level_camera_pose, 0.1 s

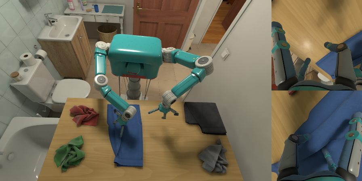R -91 1010 365, -42 91 -8, 89 43 18, 46, tips 0 -30 123, 96 0 109, 0 30 123, -96 0 108. L 231 880 411, 0 100 -1, 6 -1 -100, 56, tips 0 35 123, 96 0 108, 0 -35 123, -96 0 109. Base. Camera 1881, 4 82 57, 100 -4 0
R477752341458591492589543518046t500500500i500500500m500500500r500500500 L558720353500600499506499400056t500500500i500500500m500500500r500500500 B500500500

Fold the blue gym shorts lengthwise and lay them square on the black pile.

R474753341458590492589543518046t500499500i501500500 L558720353500600499506499400057
